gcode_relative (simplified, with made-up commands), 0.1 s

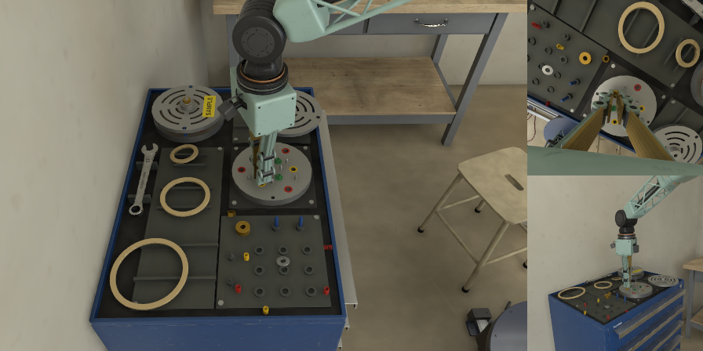R 984 -175 58, 0 0 -100, 39 -92 0, 8. Camera 991 469 763, -1 -67 -74, -100 1 0

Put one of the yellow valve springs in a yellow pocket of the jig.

G91 G1 X-0.1 Y0.0 Z-2.5 A0.0 B0.0 C0.0 S0.0
